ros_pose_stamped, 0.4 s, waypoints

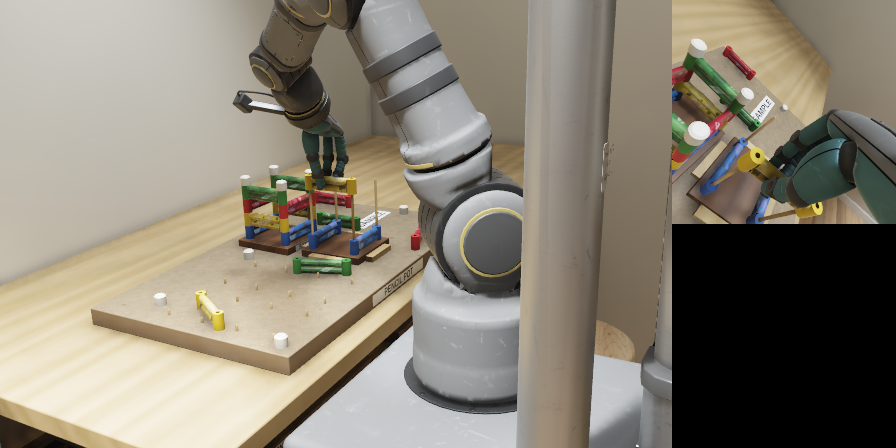R 403 -261 947, 3 -2 -100, -4 -100 1, 7, tips 11 27 105, 18 46 105, 3 48 104. Base. Camera -195 656 1230, 51 -80 -31, -85 -52 -5
pose: {position: {x: 0.4030, y: -0.2612, z: 0.9467}, orientation: {x: 1.000, y: -0.021, z: 0.015, w: 0.007}}
gripper: {position: 0.0072}
thumb: {thumb_x: 0.0113, thumb_y: 0.0273, thumb_z: 0.1055}
index: {index_x: 0.0180, index_y: 0.0465, index_z: 0.1051}
middle: {middle_x: 0.0032, middle_y: 0.0477, middle_z: 0.1045}
base: {forward: 0.0000, left: 0.0000, turn_left: 0.000}

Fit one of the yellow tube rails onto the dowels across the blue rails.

pose: {position: {x: 0.4029, y: -0.2607, z: 0.9215}, orientation: {x: 1.000, y: -0.021, z: 0.015, w: 0.007}}
gripper: {position: 0.0000}
thumb: {thumb_x: 0.0112, thumb_y: 0.0348, thumb_z: 0.1036}
index: {index_x: 0.0177, index_y: 0.0423, index_z: 0.1038}
middle: {middle_x: 0.0034, middle_y: 0.0445, middle_z: 0.1031}
base: {forward: 0.0001, left: 0.0001, turn_left: 0.000}
